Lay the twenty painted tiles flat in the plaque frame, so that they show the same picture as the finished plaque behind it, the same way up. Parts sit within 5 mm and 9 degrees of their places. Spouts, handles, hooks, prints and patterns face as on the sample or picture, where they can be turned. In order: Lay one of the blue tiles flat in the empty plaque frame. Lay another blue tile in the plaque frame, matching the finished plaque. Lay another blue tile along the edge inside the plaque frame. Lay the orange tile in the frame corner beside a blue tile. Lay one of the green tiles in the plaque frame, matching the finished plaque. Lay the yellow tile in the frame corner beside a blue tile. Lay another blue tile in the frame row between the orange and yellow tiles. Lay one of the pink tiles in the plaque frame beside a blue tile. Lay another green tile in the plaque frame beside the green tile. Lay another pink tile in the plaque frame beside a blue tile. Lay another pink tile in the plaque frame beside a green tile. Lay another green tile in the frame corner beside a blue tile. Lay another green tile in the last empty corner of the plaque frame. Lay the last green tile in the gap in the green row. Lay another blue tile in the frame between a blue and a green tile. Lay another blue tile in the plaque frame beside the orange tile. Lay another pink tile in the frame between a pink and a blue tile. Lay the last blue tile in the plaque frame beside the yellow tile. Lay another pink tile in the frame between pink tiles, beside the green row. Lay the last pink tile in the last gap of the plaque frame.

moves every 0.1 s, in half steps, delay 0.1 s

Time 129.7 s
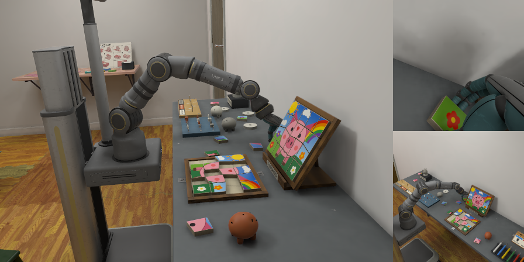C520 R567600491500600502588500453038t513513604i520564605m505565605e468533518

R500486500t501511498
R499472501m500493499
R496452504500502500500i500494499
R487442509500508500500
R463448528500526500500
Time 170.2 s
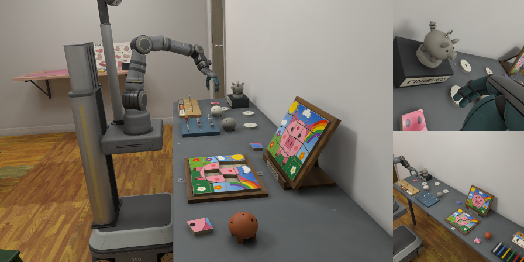C520 R518581650501600500559500420054t513506604i520572605m506572606e433520627

R569500608501484499500
R585506593501484499500
R599518575501484499500
R608540553503484500500
R606554533503484500500
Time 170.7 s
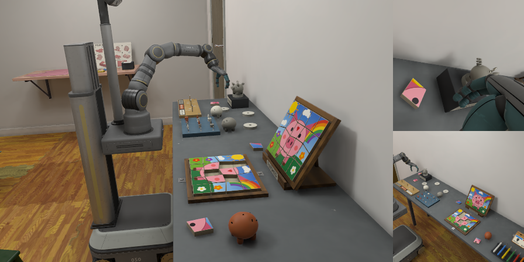C520 R534583671501600500568500427054t513506604i520572605m506572606e445533646

R586554516
R561542504501492499500
R531522498
hold
hold
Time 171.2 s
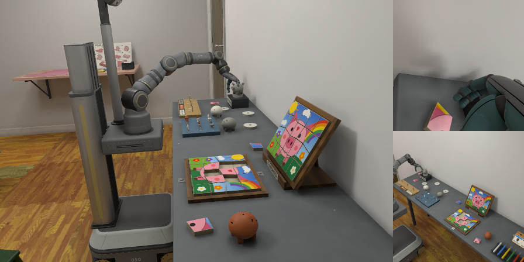C520 R549592675500600501573500432054t513506604i520572605m506572606e460548649

hold
hold
hold
R502498496
R502496496
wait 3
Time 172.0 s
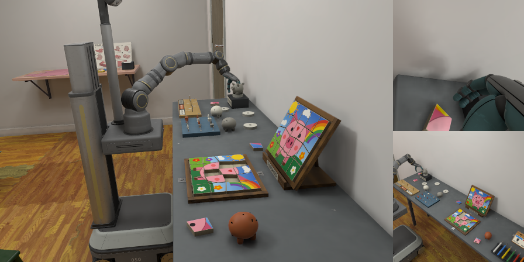C520 R549592675501600501573500432054t513506604i520572605m506572606e460548649

R502512496t500502500i500499500m499499500
R502524493t500504500
R502536493t500508500i499497500m500496499
R500538494t500502500i499500500m500499500
R500532497i500499500m500499500
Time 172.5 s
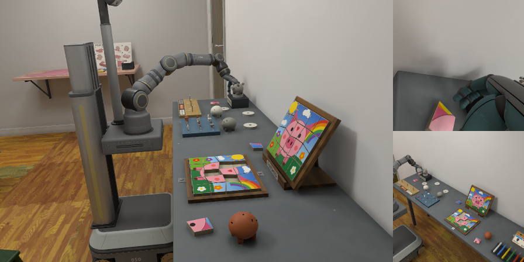C520 R549596674501600501573500432047t513511604i520571605m505570605e460548649

R500522497i500499500
R500512497
hold
Rt500499500
hold
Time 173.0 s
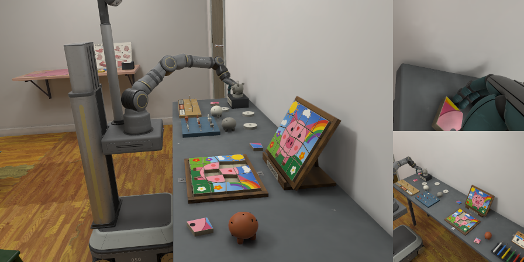C520 R549600674501600501573500432048t513509604i520570605m505570605e459548650

hold
Rt500505500i500495500m500495500
hold
Ri500495500m500495500
Rt500504500i500495500m500495500
Rt500504500i500495500m500495500
Rt500499500i500499500m500495500
Rt500502500i500499500m500499500
Rt500507499i500497499m500498499
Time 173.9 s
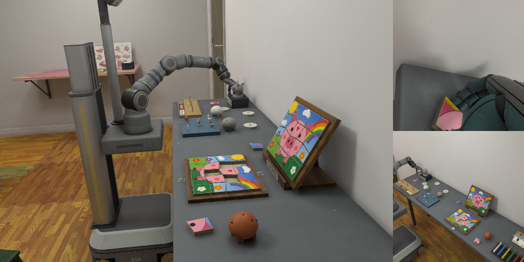C520 R549600674501600501573500432037t513513605i520563606m505563606e459548650

Rt500510499i500496499
Rt500510499i500495499m500496499
R501492499m500496499
R501480499
R493456498
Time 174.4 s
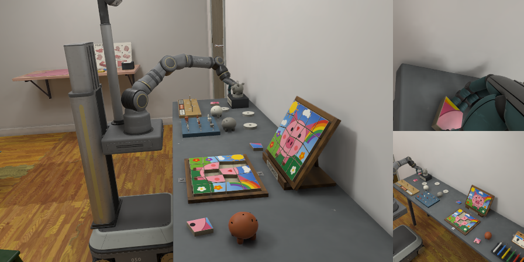C520 R549600674501600501573500432036t513514604i520563605m505563605e459548650

R482428498
R455412495
R424416491
R391436488
R372464488
